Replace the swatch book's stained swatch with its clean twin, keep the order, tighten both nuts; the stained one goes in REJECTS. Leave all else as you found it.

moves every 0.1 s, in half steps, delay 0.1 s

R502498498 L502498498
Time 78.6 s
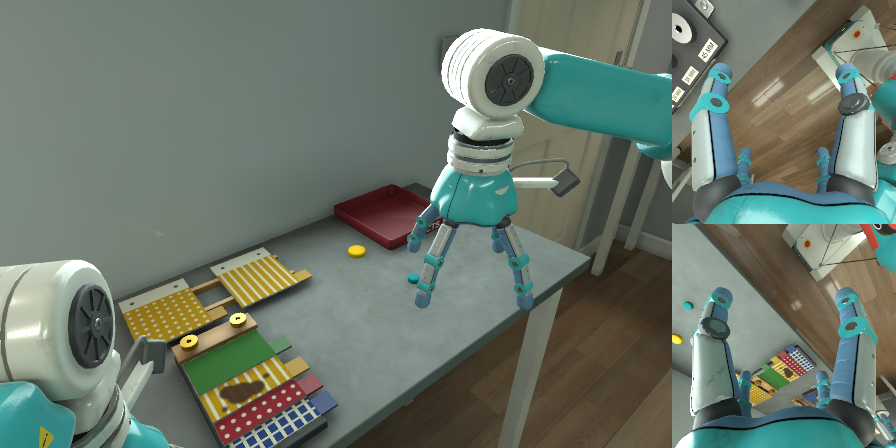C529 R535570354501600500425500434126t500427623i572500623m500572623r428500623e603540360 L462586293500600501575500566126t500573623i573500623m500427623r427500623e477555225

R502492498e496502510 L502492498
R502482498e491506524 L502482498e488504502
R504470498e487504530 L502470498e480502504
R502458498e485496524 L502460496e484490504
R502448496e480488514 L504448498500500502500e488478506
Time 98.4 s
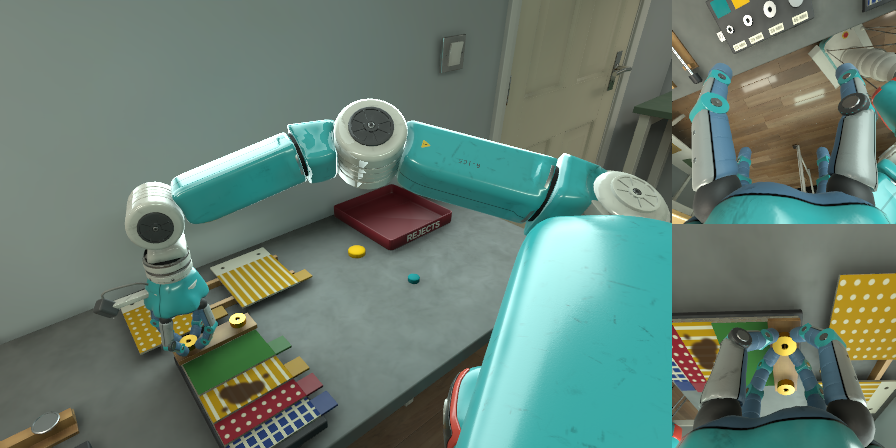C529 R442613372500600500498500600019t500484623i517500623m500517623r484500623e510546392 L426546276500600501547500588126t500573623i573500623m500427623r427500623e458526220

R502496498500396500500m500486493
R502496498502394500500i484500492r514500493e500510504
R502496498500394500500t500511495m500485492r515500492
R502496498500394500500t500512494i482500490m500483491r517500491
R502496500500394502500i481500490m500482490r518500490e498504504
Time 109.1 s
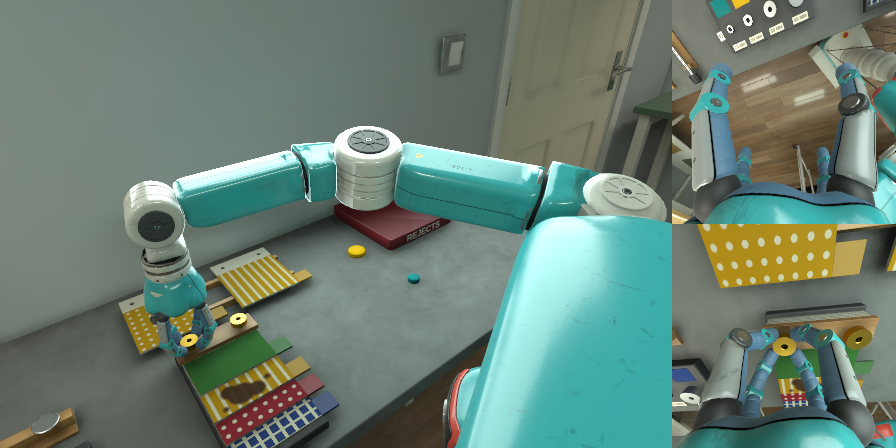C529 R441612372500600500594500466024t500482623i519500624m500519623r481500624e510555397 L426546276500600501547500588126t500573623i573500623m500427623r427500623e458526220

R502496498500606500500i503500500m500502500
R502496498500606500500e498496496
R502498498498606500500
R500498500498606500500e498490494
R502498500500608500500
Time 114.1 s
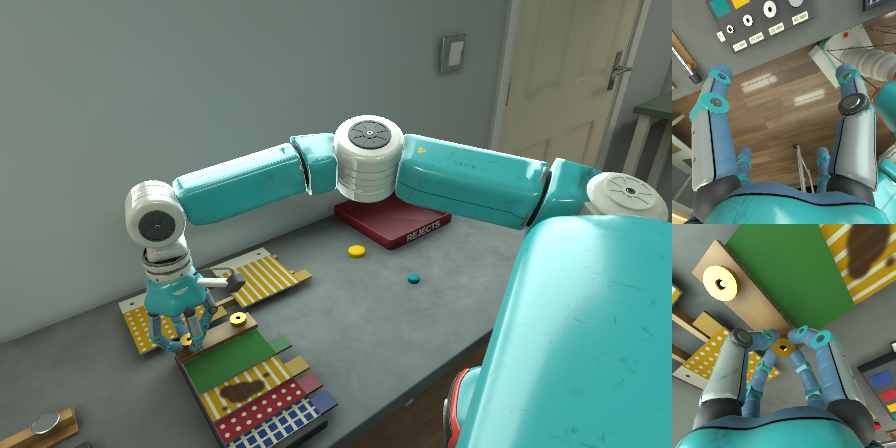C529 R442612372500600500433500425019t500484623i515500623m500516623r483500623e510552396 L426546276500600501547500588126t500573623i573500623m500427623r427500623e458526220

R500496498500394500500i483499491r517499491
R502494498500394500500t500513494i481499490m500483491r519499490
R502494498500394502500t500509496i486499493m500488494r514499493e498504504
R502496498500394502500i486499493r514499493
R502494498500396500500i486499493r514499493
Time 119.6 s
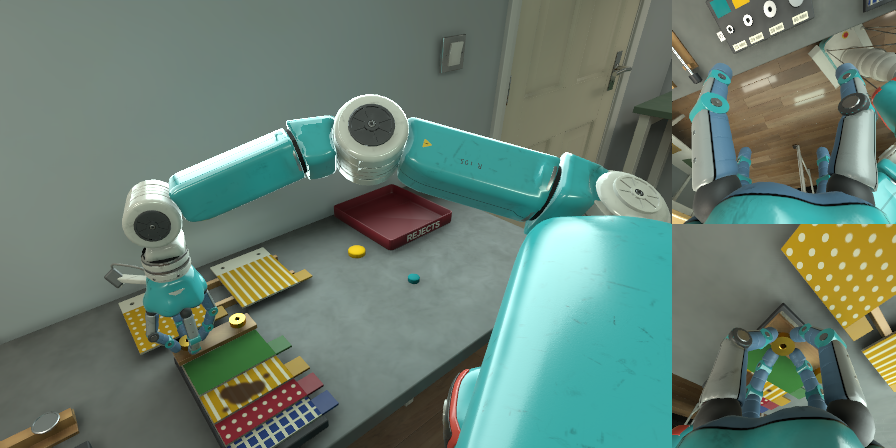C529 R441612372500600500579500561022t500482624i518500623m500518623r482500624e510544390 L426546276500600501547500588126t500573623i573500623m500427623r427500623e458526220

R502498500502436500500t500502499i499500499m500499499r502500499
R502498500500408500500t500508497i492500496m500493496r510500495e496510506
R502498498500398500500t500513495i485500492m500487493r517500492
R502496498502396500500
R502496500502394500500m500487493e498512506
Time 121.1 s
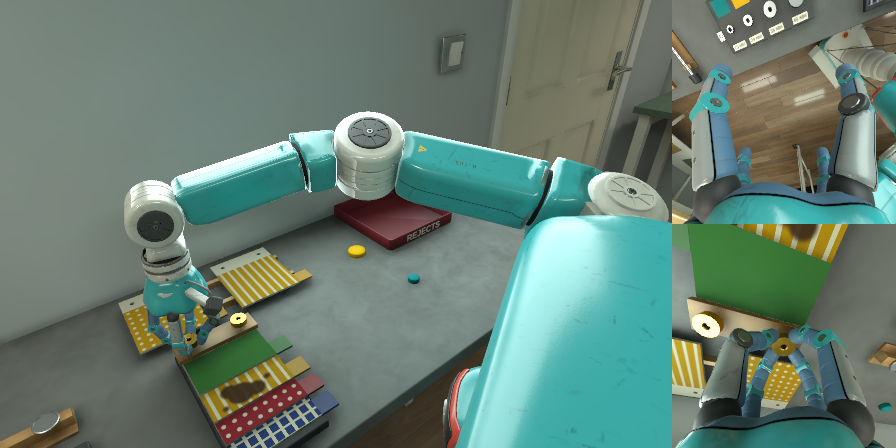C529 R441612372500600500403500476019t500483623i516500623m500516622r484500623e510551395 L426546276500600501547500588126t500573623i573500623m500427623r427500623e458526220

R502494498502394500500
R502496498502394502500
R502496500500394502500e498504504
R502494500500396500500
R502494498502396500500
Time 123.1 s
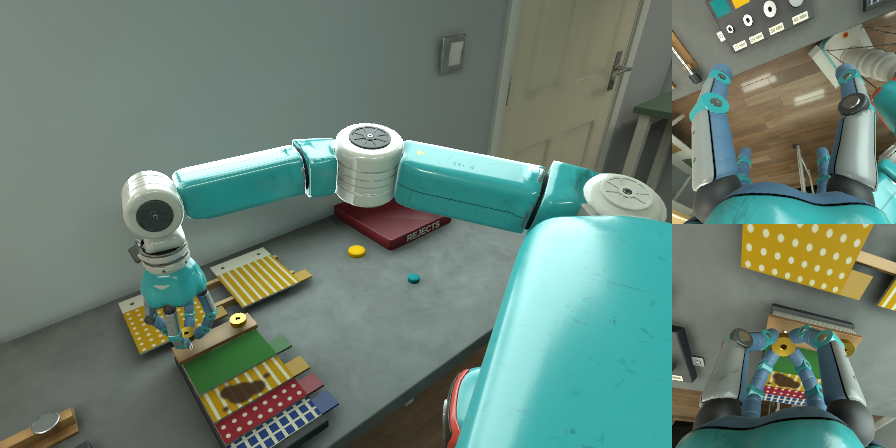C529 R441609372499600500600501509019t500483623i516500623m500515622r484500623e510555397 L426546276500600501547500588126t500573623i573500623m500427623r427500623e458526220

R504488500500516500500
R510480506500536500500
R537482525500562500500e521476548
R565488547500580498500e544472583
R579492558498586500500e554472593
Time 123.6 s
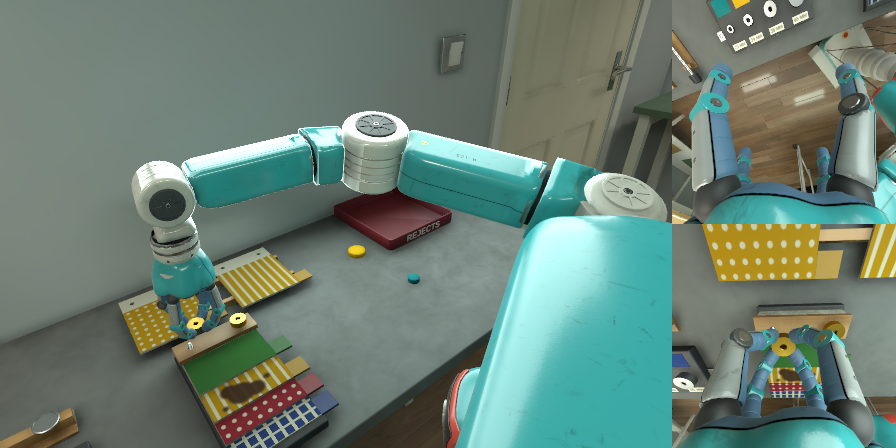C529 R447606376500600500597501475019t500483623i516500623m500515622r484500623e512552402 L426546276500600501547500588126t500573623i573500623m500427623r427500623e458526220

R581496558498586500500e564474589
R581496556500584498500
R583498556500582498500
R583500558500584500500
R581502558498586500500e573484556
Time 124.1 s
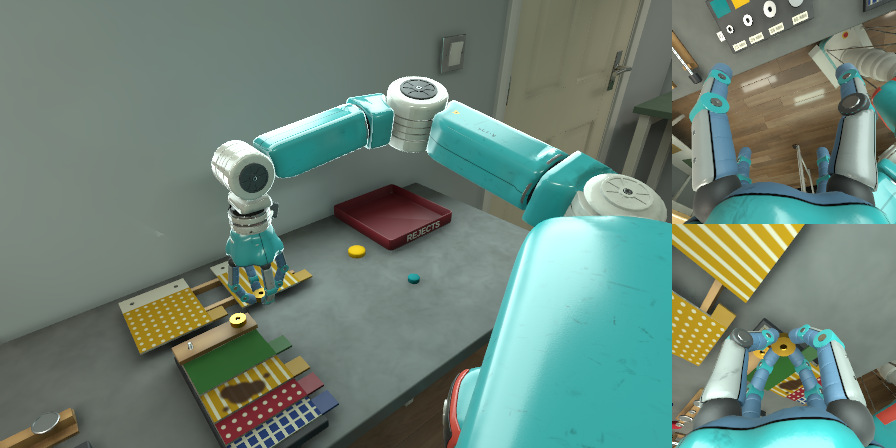C529 R471606394499600500542501409019t500483623i516500623m500515622r484500623e534544429 L426546276500600501547500588126t500573623i573500623m500427623r427500623e458526220

R573514552498590498500e569488546
R561528545500594498500e557494535
R539550527500594498500e530508521
R518562512500584500500e506518510
R506556504500556500500
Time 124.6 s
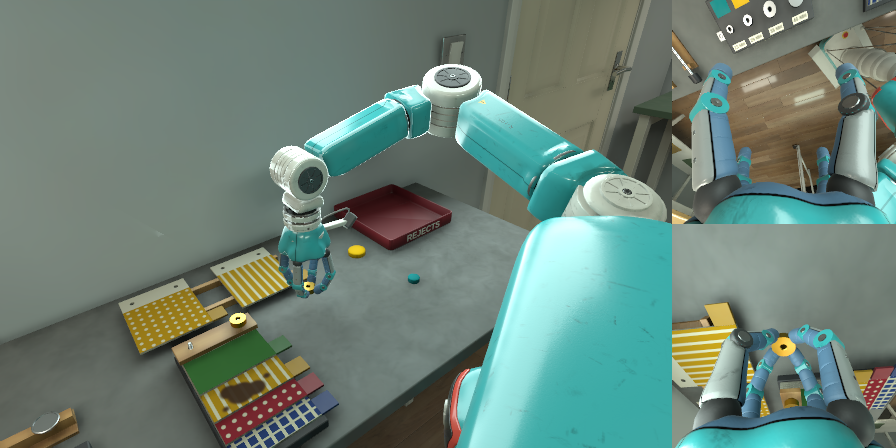C529 R485615404500600500466500406019t500483623i516500623m500515622r484500623e546543437 L427546276500600501547500588126t500573623i573500623m500427623r427500623e458526220

R502538500500530500500
R500516498
R500502498500502500500
hold
R502496500
hold
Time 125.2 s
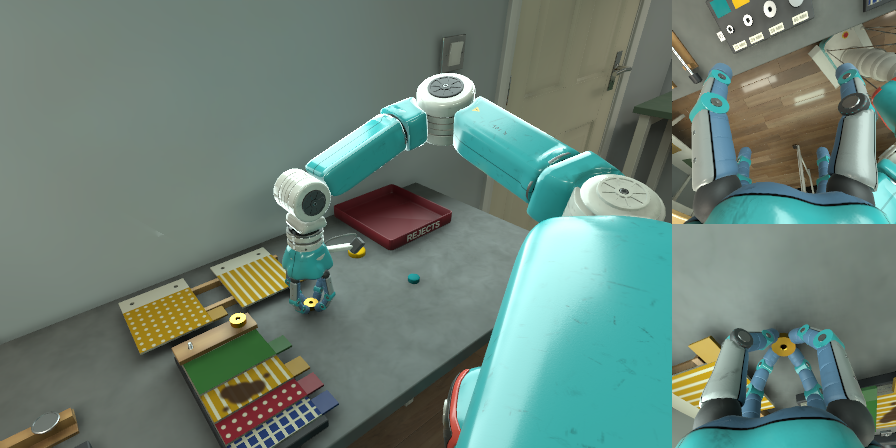C529 R485623404500600500448500415019t500483623i516500623m500515622r484500623e545547437 L426546276500600501547500588126t500573623i573500623m500427623r427500623e458526220

hold
Rt500507497i490499496m500491496r510499496
Rt500499500i499500500m500499500r501500500
Rt500499500i501500500m500501500r499500500
Rt500498500i503500500m500503500r498500500
Rt500497499i503500499m500504499r497500499
Rt500492499i508500499m500508499r491500499
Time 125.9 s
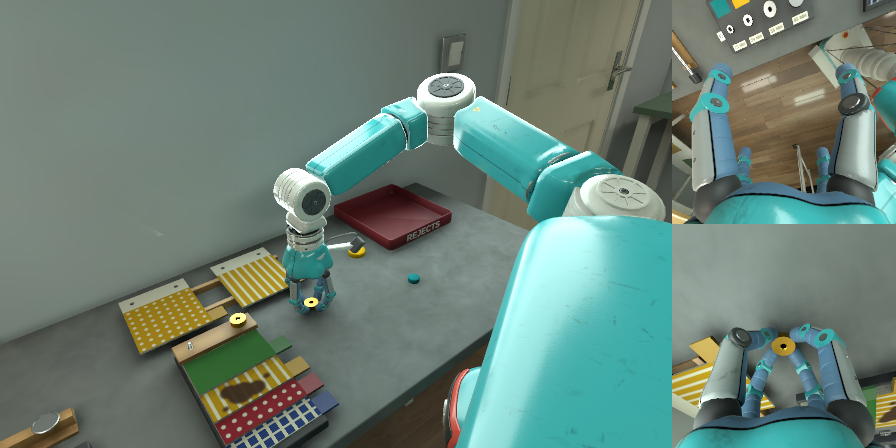C529 R485623404500600500448500415024t500481624i519500623m500518623r482500624e545547437 L426546276500600501547500588126t500573623i573500623m500427623r427500623e458526220

Rt500493500i507500500m500508500
hold
Ri503500501
Rm500502501
hold
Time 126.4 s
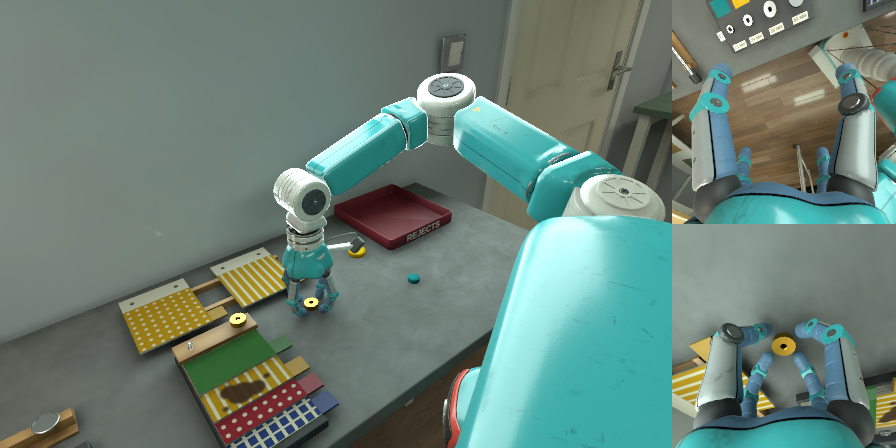C529 R485623404500600500448500415040t500474623i526500623m500527623r473500623e545547437 L426546276500600501547500588126t500573623i573500623m500427623r427500623e458526220

Ri501500500
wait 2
R502478498500512500500t500502499i497500499m500497499r502500499
R502460498500530500500t500508497i489500496m500489496r510500497
R500442498500556500500t500503499i496500499m500496499r503500499
R496432496500580500500t500507498i490500497m500490497r510500497e506462490
R482440486500594500500t500497502i505500502m500504502r497500502e490460478
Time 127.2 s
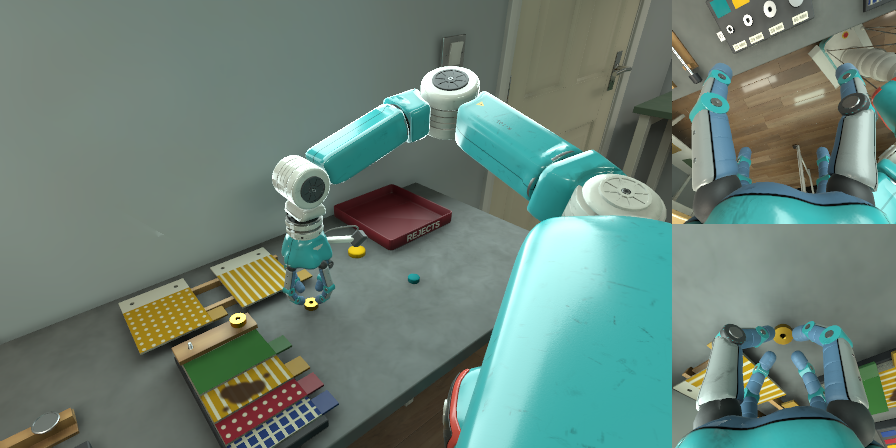C529 R485615404500600500429500429028t500479621i520500621m500520621r479500621e546543437 L426546276500600501547500588126t500573623i573500623m500427623r427500623e458526220

R467456475500598500500i505500502e471472471
R453472465498596500500e457480463
R443482457498596500500e447484453
R435488451500598500500t500499500
R433494448500596500500
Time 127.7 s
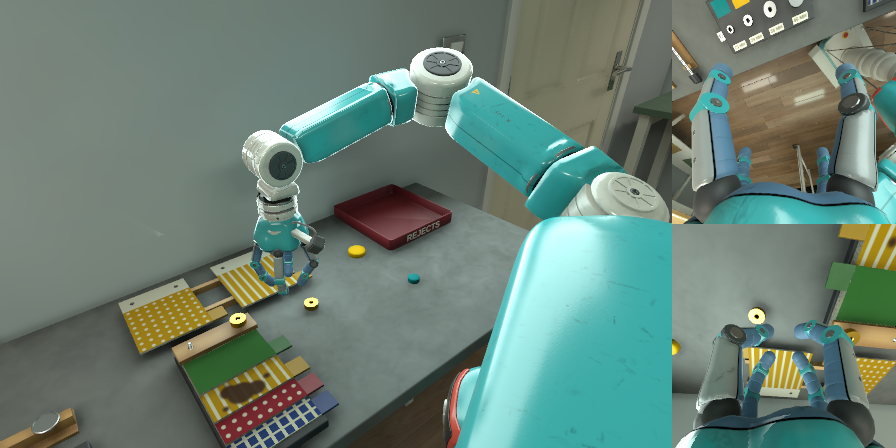C529 R473605395500600500402500521035t500476623i524500623m500524623r476500623e534535424 L426546276499600500547500588126t500573623i573500623m500427623r427500623e458526220

R431496448500596502500
R435498453500592502500e444502433
R461498471500574500500e467496453
R488496488500552500500
R500496498500528502500
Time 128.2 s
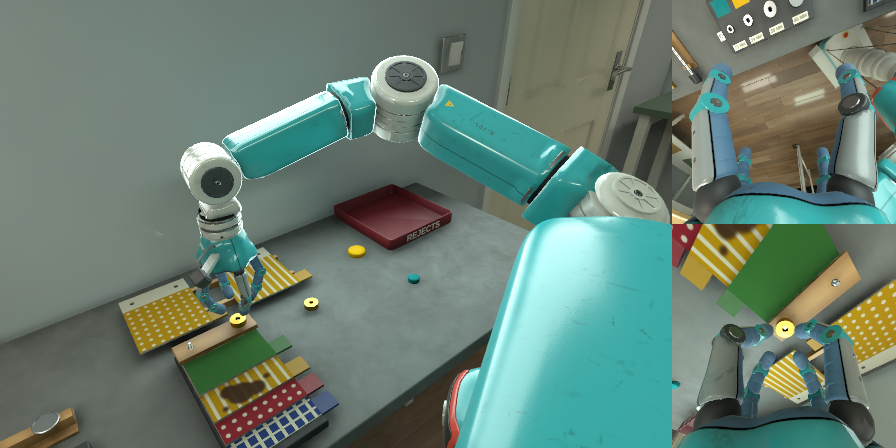C529 R458605384501600500443500582035t500475623i525500623m500524623r476500623e523536411 L426546276500600501547500588126t500573623i573500623m500427623r427500623e458526220

R502498500
hold
hold
R504500500500516500500t500501500r501500500
R504506500500536500500t500505498i493500498m500493498r507500498
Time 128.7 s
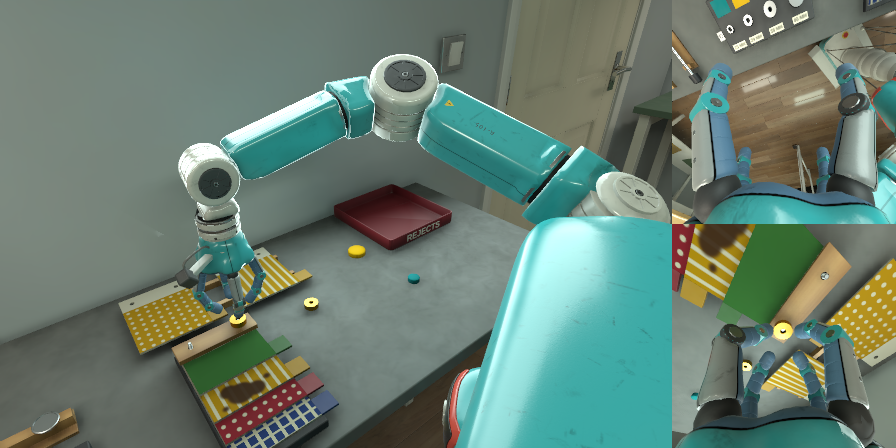C529 R457605384500600500455500589035t500475623i525500623m500524623r476500623e523535411 L426546276500600501547500588126t500573623i573500623m500427623r427500623e458526220

R502512498500558500500t500502500i498500500m500499500r501500500
R502516498500576500500t500506498i492500497m500492497r508500497e498492490
R502516498500586500500t500499501i501500501m500502501r498500501e498490488
R502516498500588500500i502500501e498492488
R502516500500588500500e498494490
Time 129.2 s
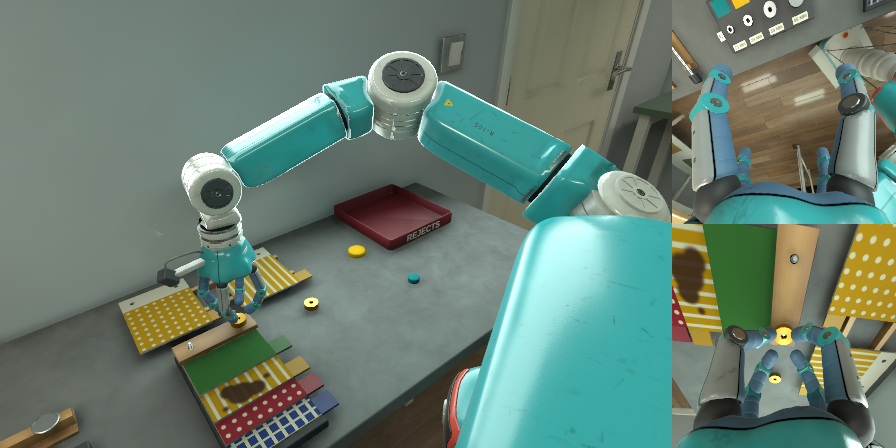C529 R458609384500600500519500598027t500479622i520500622m500520622r480500622e522534408 L426546276500600501547500588126t500573623i573500623m500427623r427500623e458526220

R502512500500584502500e498492490
R502510498500566502500e498494490
R502508498498546500500e498496492
R502502500500524500500e498498496
hold
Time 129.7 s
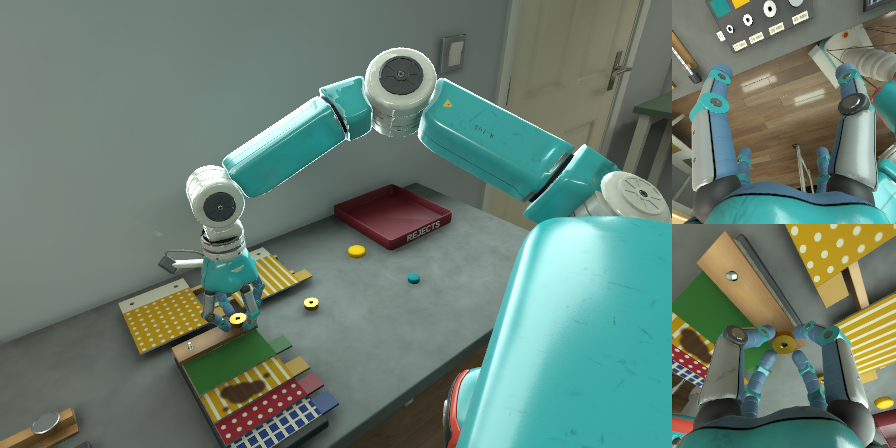C529 R458613384500600500570500571032t500478623i522500623m500523623r478500623e521532406 L426546276500600501547500588126t500573623i573500623m500427623r427500623e458526220

R502496500500500500500
hold
Rt500504500i496500500m500496500r504500500
R500498498t500505500i495500500m500495500r505500500
Rt500505500i495500500m500495500r505500500
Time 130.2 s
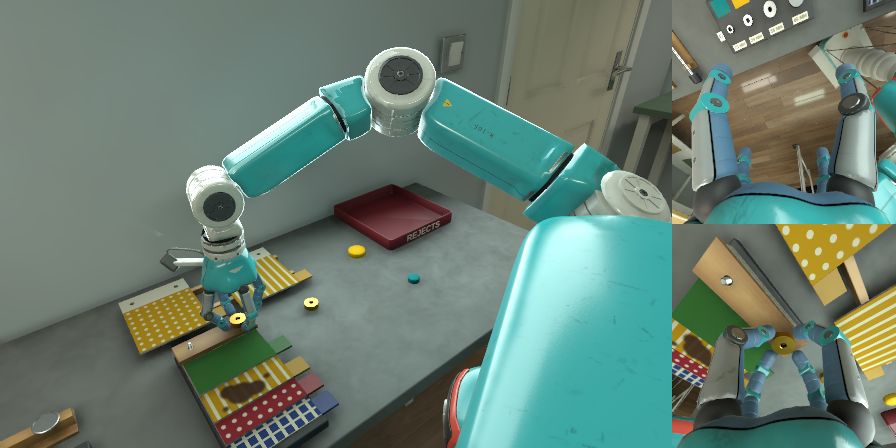C529 R458613384500600500573500569031t500478623i522500623m500522623r478500623e521532407 L426546276500600501547500588126t500573623i573500623m500427623r427500623e458526220

R500496498500498500500t500505500i495500500m500495500r505500500
Rt500501500i495500500m500497500r503500500
R502500498500494500500t500506497i492500496m500491496r509500496
R502502498500488500500t500511494i484500491m500483491r517500491
R502502498500480500500t500516491i478500486m500477486r523500486
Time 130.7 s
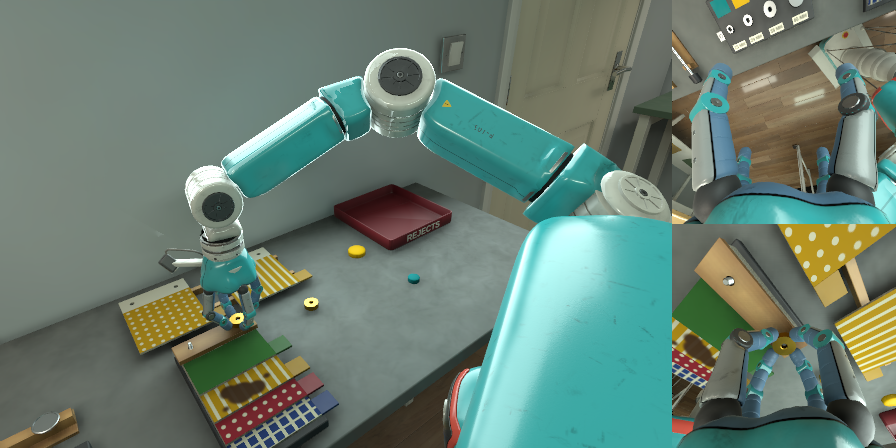C529 R457613384500600500571500570022t500483624i517500624m500518624r482500624e521533406 L426546276500600501547500588126t500573623i573500623m500427623r427500623e458526220

R502500500500468500500
R502500500500452500500i479500488
R502500498500436500500m500479488r521500488
R502500498500416500500e500514510
R502500498500400500500
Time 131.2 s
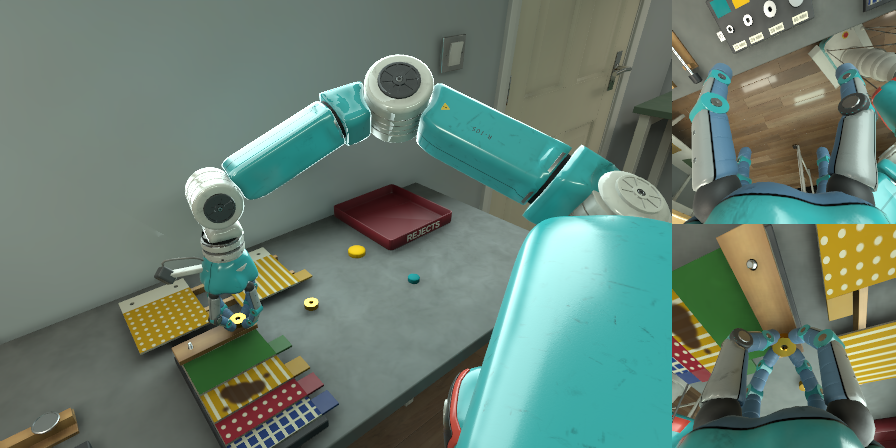C529 R457613384500600500540500592019t500484622i516500622m500517622r484500622e521535409 L426546276500600501547500588126t500573623i573500623m500427623r427500623e458526220

R502498498500394500500
R502500498500392500500e500518512
R502500498500392502500
R502500498500392502500
R500498498502392500500e498516506
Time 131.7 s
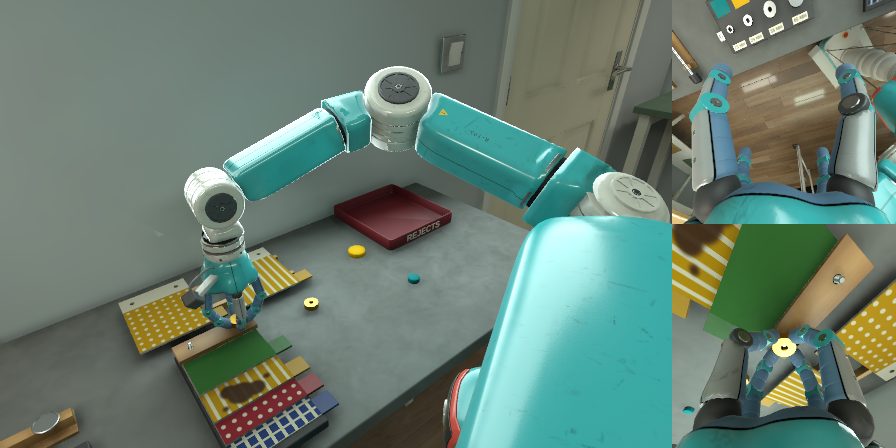C529 R458613384500600500438500578019t500484622i516500622m500517622r484500622e522541413 L427546276500600501547500588126t500573623i573500623m500427623r427500623e458526220

R500498498502392500500
R500498498500392500500e500512506
R502498498500392500500
R502498498500392500500
R500498498500392500500
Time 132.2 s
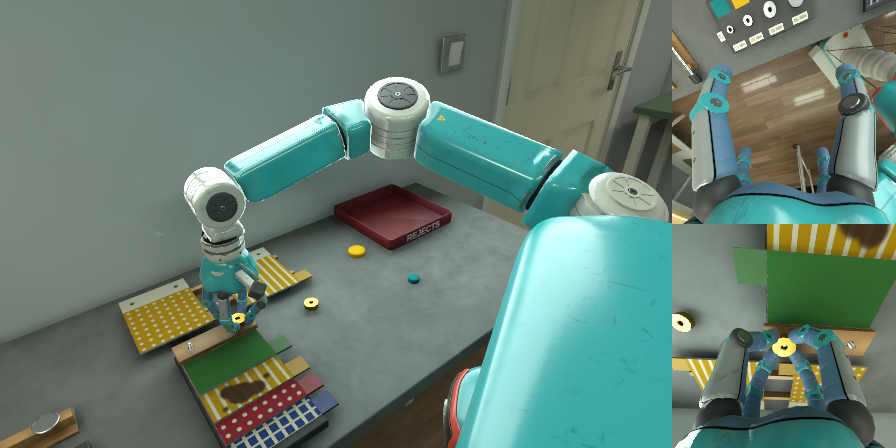C529 R458613384500600500400500498019t500484622i516500622m500517622r484500622e521544414 L427546276499600501547500588126t500573623i573500623m500427623r427500623e458526220

R502498498500392502500e500512506
R502498498500392502500
R502498498502392500500
R502498498502394500500e498512502
R502498498500392500500
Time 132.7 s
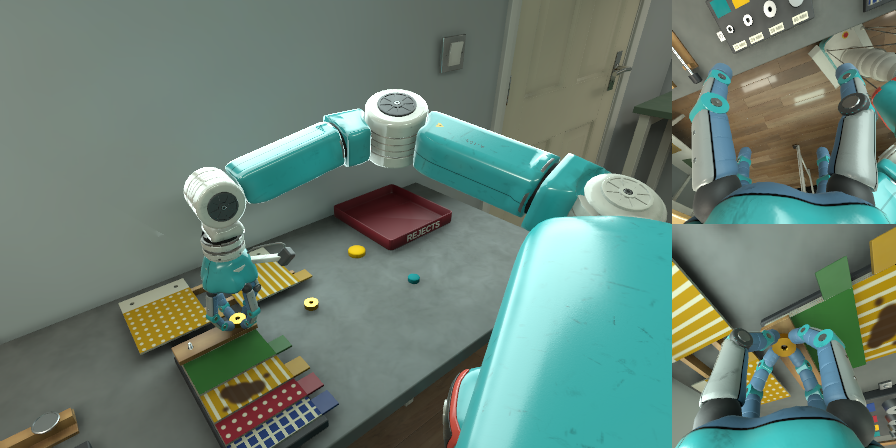C529 R457613384500600500458500409019t500484622i516500622m500516622r484500622e521549416 L426546276500600501547500588126t500573623i573500623m500427623r427500623e458526220

R502498498500392500500e500512504
R502498498500392500500
R502498498500392502500e498508502
R502500498500392500500
R502498498500392500500
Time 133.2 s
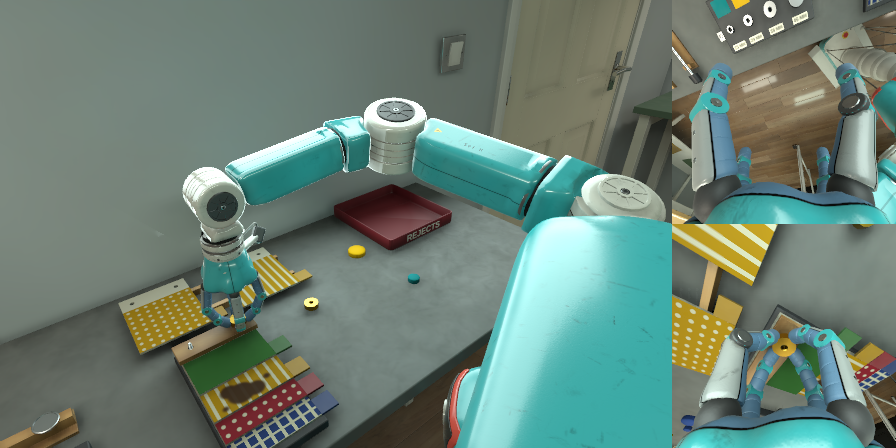C529 R457613384500600500547500412019t500484622i516500622m500516622r484500622e521551417 L426546276500600501547500588126t500573623i573500623m500427623r427500623e458526220

R502498498500392500500e500508502
R502500498500392502500
R502500498500392502500
R502498498500400500500
R502498498502438500500
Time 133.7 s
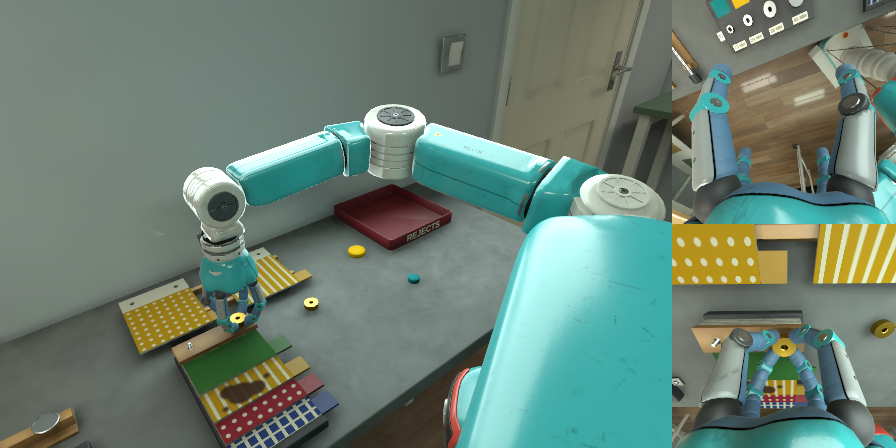C529 R457613384500600499600500494019t500484622i516500622m500516622r484500622e521554418 L427546276500600501547500588126t500573623i573500623m500427623r427500623e458526220

R502500498500478500500
hold
hold
R502500498500510500500t500511495i484500492m500484492r516500492e500492498
R502500498500524500500t500504499i494500498m500494498r506500498
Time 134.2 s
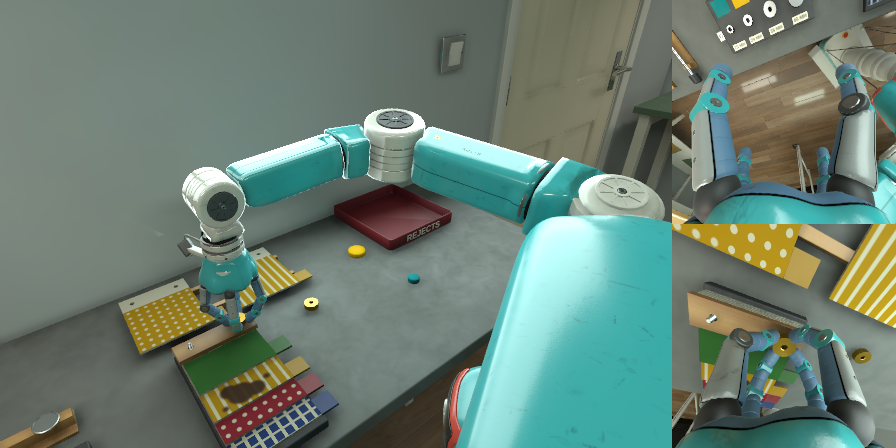C529 R457613384500600500598500521019t500484622i516500622m500517622r484500622e521554418 L426546276500600501547500588126t500573623i573500623m500427623r427500623e458526220

R502500498500558500500t500499500i501500500m500501500r499500500
R502500498500590500500t500498500i502500500m500502500r498500500
R502500498500606500500t500497500i503500500m500503500r497500500e500494498
R502498500500608500500
R502496500500608500500t500499499i500500499e500486496
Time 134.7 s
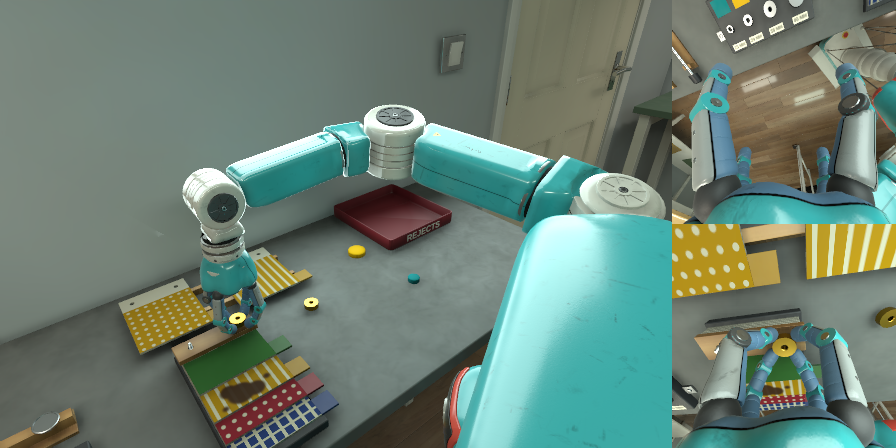C529 R457614384500600500592500462025t500481623i520500623m500519623r482500623e521553418 L426546276500600501547500588126t500573623i573500623m500427623r427500623e458526220

R502496500500608500500r499500500
R502496500500606500500t500499500i501500500m500501500r498500500
R502496500498606500500t500498501e500490498
R502496500498606500500
R502496500500606500500m500501500
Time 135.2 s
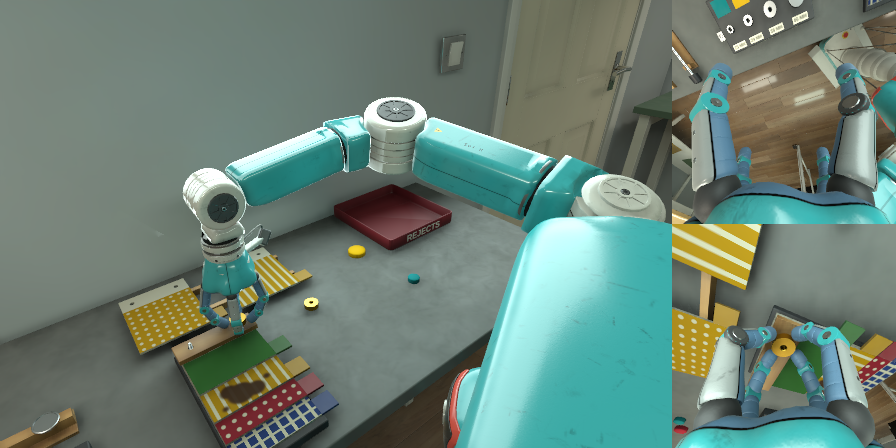C529 R458613384500600500506500400029t500479623i521500623m500521623r479500623e521550417 L426546276500600501547500588126t500573623i573500623m500427623r427500623e458526220

R500498500500608500500i501500500e500486494
R500498498500608500500
R502496498500606500500
R502496500498606500500e500488496
R502498500498606500500
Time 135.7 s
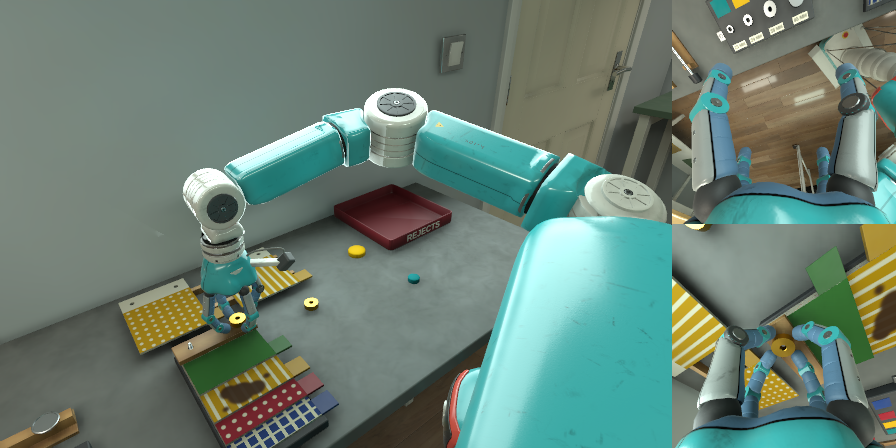C529 R457613384500600500425500434030t500478623i521500623m500522623r479500623e521547416 L426546276500600501547500588126t500573623i573500623m500427623r427500623e458526220

R502496500500606500500e500482492
R502496498500606498500
R500496498498606500500
R502498500500606500500e500486492
R502498500500608500500
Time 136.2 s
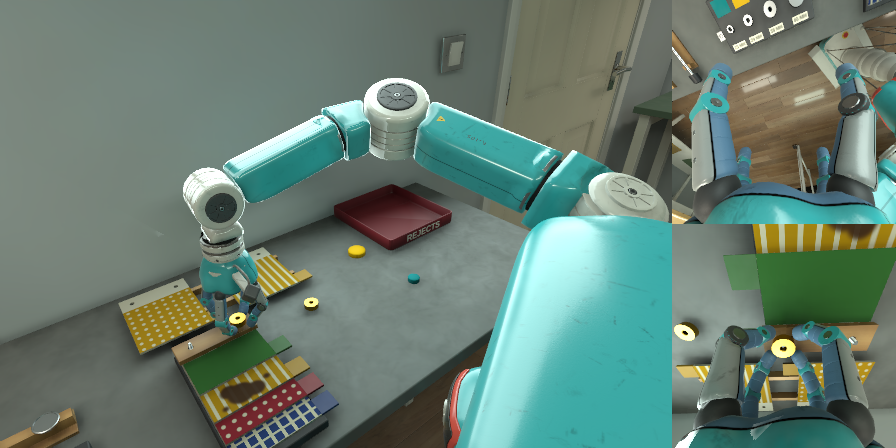C529 R457613384500600500407500537030t500478623i522500623m500522623r479500623e521542413 L426546276500600501547500588126t500573623i573500623m500427623r427500623e458526220

R502496498500608500500e500480488
R502496498500606500500
R500498500500606500500
R502498500498606500500e500484490
R502496500498606500500
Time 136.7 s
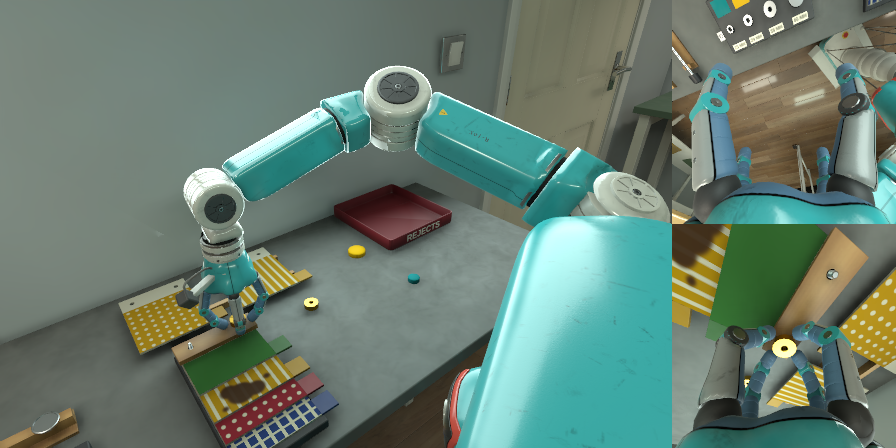C529 R457614384500600500483500599030t500478623i522500623m500522623r479500623e521538410 L426546276500600501547500588126t500573623i573500623m500427623r427500623e458526220

R502496500500606500500
R502498500500606500500e500478482
R502496498500600500500
R502496498500562500500
hold
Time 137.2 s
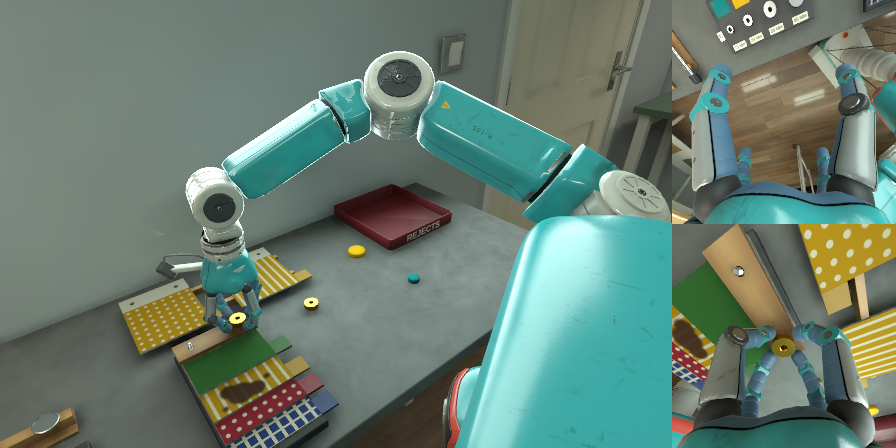C529 R457613384500600500566500575030t500478623i522500623m500522623r479500623e521533407 L426546276500600501547500588126t500573623i573500623m500427623r427500623e458526220

hold
hold
Rt500505500i497500500m500496500r504500500
R502494500502494500500i496500500m500495500
R502494500502480500500t500506500r505500500
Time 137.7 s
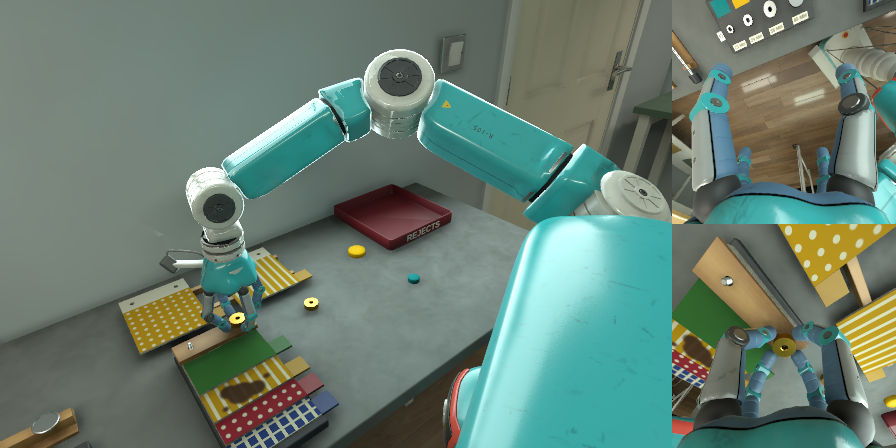C529 R458613384500600500571500570024t500482623i520500623m500519623r481500623e521533407 L426546276500600501547500588126t500573623i573500623m500427623r427500623e458526220

R500496498500464500500t500502500i496500500m500495500r505500500
R502498500500436500500t500500499i496500500m500499500r505500500
R502496500500410500500t500504498i497500499m500496498r503500498
R502498500500398500500t500510495i490500495m500488494r510500494e500516512
R502498500500396502500t500514493i483500490m500481490r517500490
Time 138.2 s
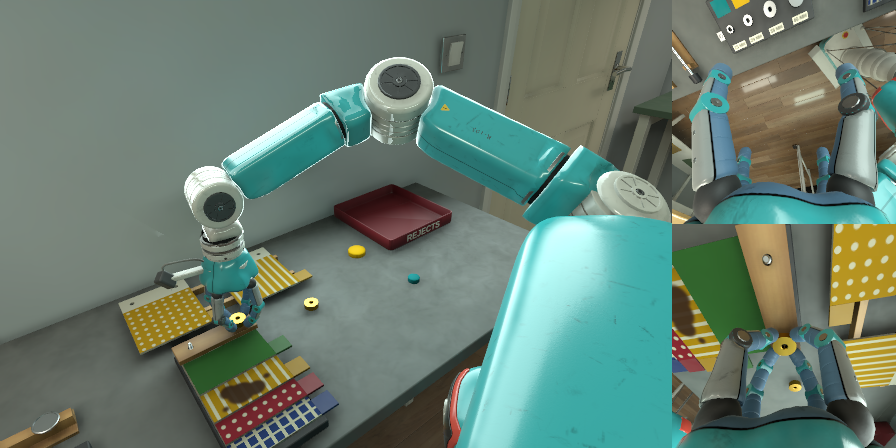C529 R458613384500600500523500597021t500483623i518500623m500518623r483500623e521536409 L426546276500600501547500588126t500573623i573500623m500427623r427500623e458526220

R502496500500394502500t500515493i482500490m500480490r519500490
R502496500502394500500m500481489e500516510
R500496498502394500500
R500496498500394500500m500481490
R500496500500396500500e500514508
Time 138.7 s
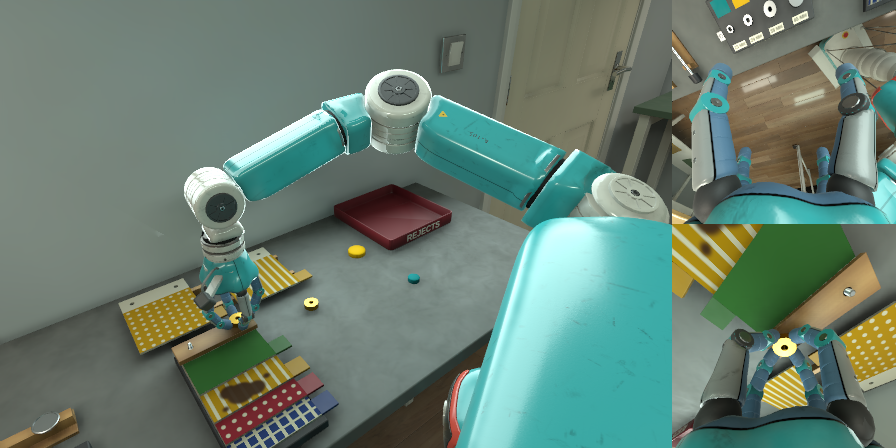C529 R457613384500600500430500571019t500485623i517500622m500517623r484500622e521541412 L426546276500600501547500588126t500573623i573500623m500427623r427500623e458526220

R502496500502396500500
R502496498502394500500
R502496498500394500500e502512508
R502496498500396500500
R502496498500396500500
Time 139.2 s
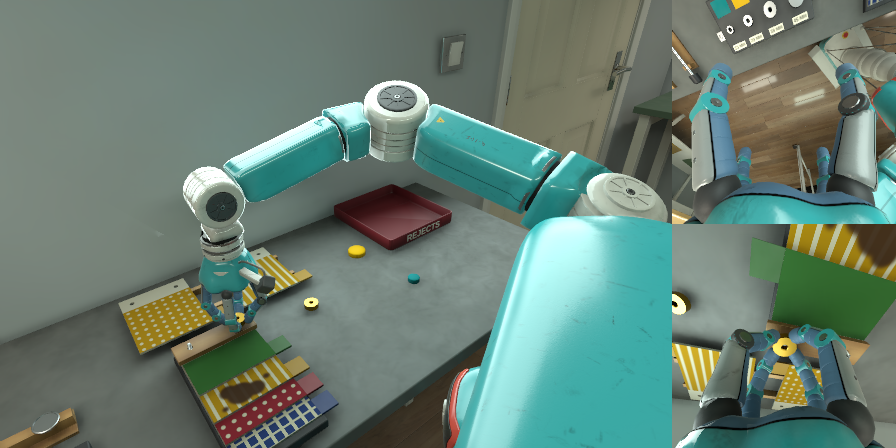C529 R457613384500600500402500480019t500485623i517500622m500517623r484500623e521545415 L426546276500600501547500588126t500573623i573500623m500427623r427500623e458526220

R502496498500394500500e500514506
R502496498500394500500
R504496498500394500500e498508502
R502494498500396502500
R502494498500396502500
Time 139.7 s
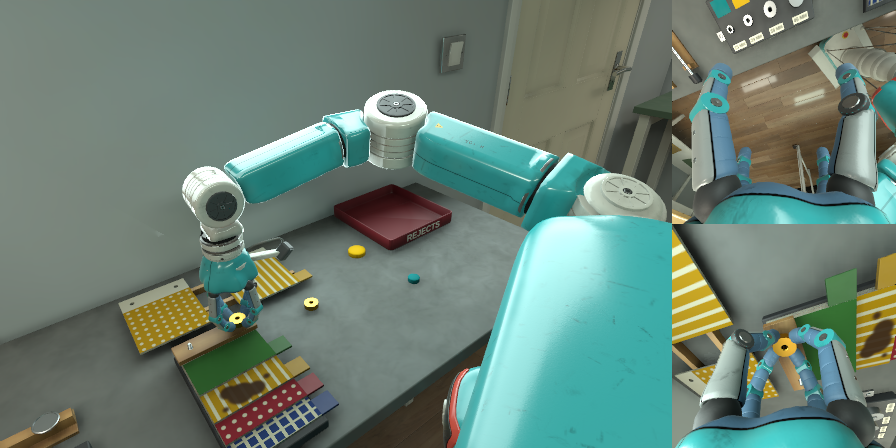C529 R457613384500600500463500407019t500485623i517500622m500517623r484500623e521548416 L426546276500600500547500588126t500573623i573500623m500427623r427500623e458526220

R502496498502394500500
R502496498502394500500e500504500
R502496498500394500500
R502494500500396500500
R502494500500396500500
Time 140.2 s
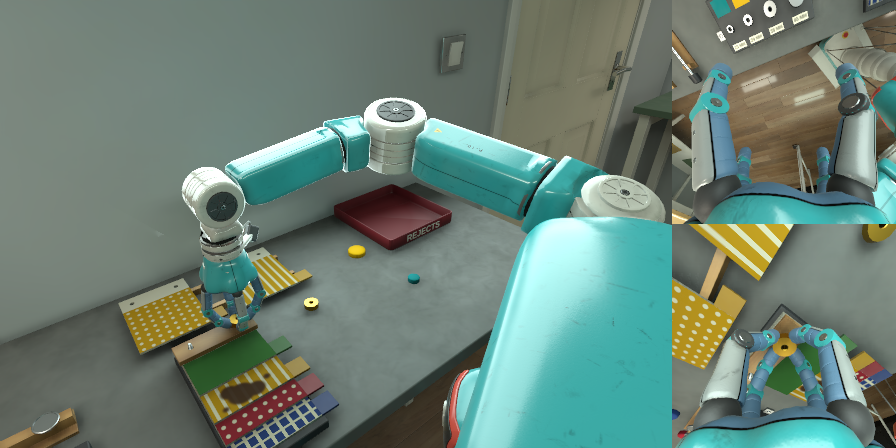C529 R457613384500600500566500425019t500485623i517500622m500517623r484500623e521552417 L426546276500600501547500588126t500573623i573500623m500427623r427500623e458526220

R502496500500394502500e502504504
R502496500500394502500
R502494500502396500500
R502496500502402500500
R502496500500438500500
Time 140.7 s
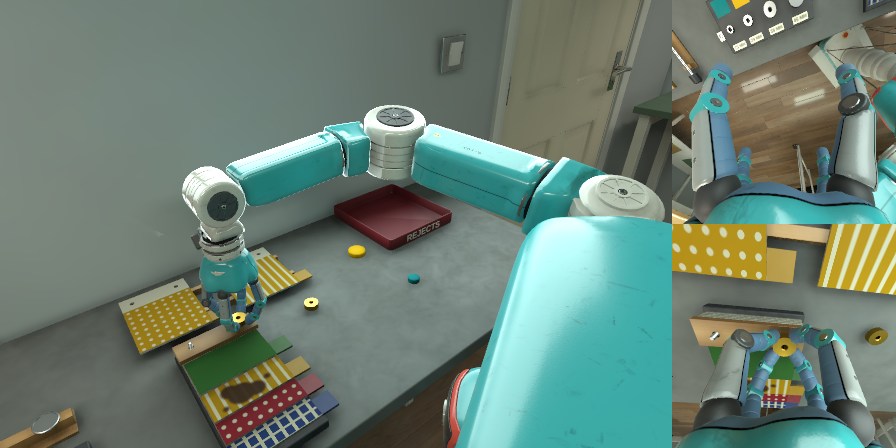C529 R457613384500600500600500504019t500485623i517500622m500517623r484500623e521554418 L426546276500600501547500588126t500573623i573500623m500427623r427500623e458526220

hold
hold
R502496498500500500500
Rt500510495i487500493m500485492r514500493
R502494498500508500500t500503499i495500498m500495498r505500498
R502494498500524500500t500499500i501500500m500501500r499500500e498490496
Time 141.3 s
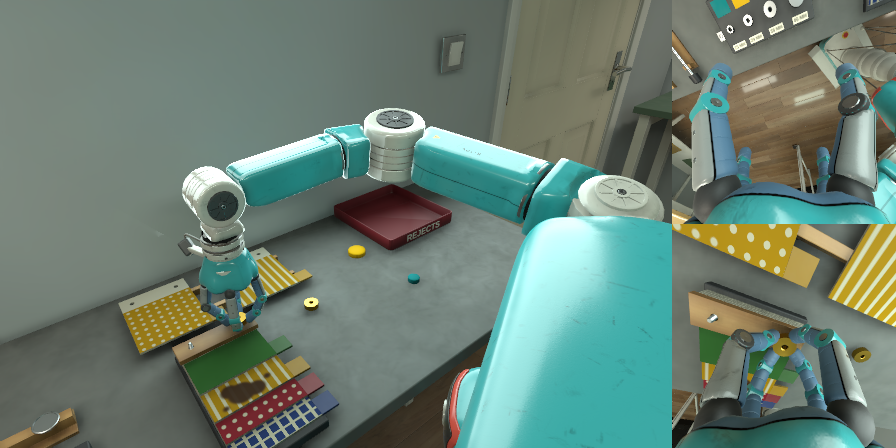C529 R458613384500600500598500519019t500484623i517500622m500517623r484500623e521555418 L426546276500600501547500588126t500573623i573500623m500427623r427500623e458526220

R502496500500556500500t500498500i502500500m500502500r498500500
R502496500500588500500t500497500i503500500m500503500r497500500
R502498500500604500500t500497500i503500500m500503500r496500500e500492498
R500498500500606500500t500497500i503500500
R502496498500606500500i501500500
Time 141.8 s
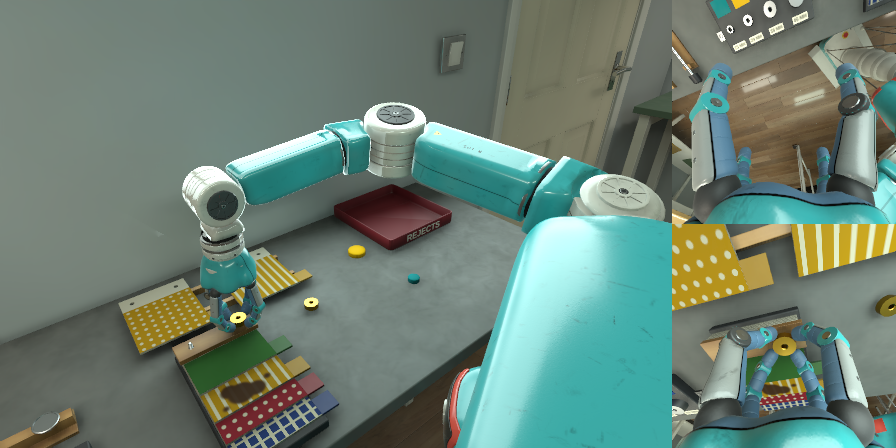C529 R457613384500600500588500453027t500480624i521500623m500520623r480500623e521553418 L426546276500600501547500588126t500573623i573500623m500427623r427500623e458526220

R502496498500606500500e502490498
R502498500500608500500
R502498500500608500500r499500500e502488498
R502496500500606500500t500499500
R502496500500606500500e500484494
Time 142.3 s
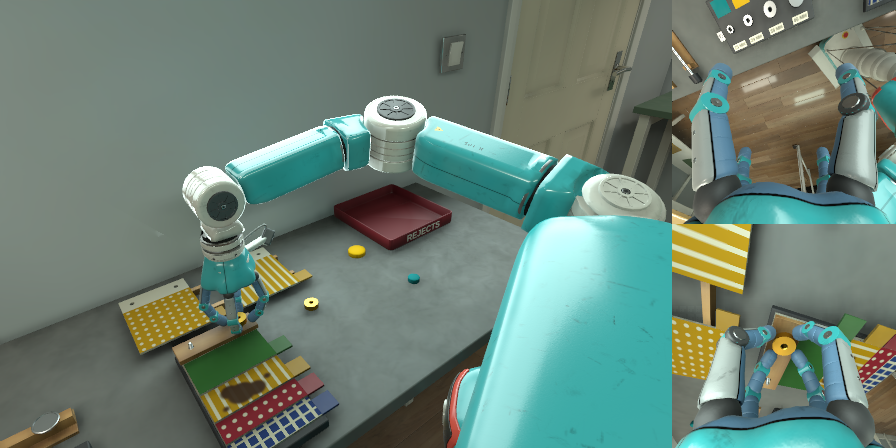C529 R458613384500600500507500400029t500479624i522500623m500521623r479500623e521550417 L426546276500600501547500588126t500573623i573500623m500427623r427500623e458526220

R500498498498606500500
R502496498498606500500
R502496500500608500500
R502496500500608500500e500484494
R502498498500606500500
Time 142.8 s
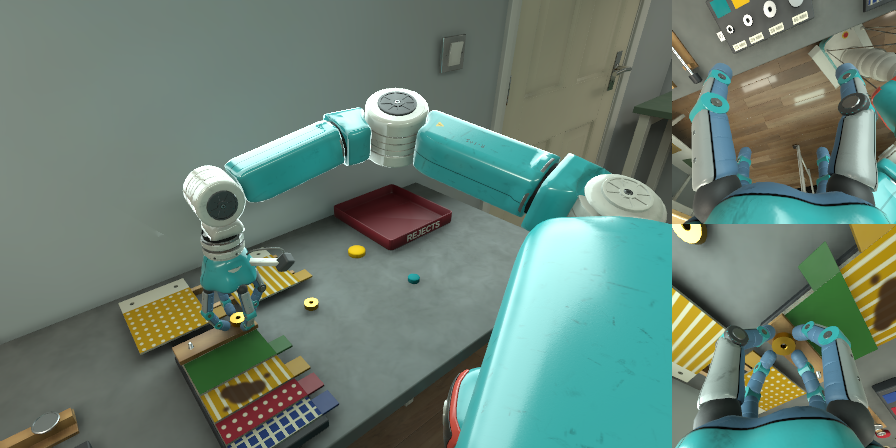C529 R458613384500600500419500442030t500478624i522500623m500521623r478500623e521547416 L426546276500600501547500588126t500573623i573500623m500427623r427500623e458526220

R502498500500606500500
R502498500500606500500e500484492
R500496500500606500500
R502496498500606500500
R502498498500606500500e502482490
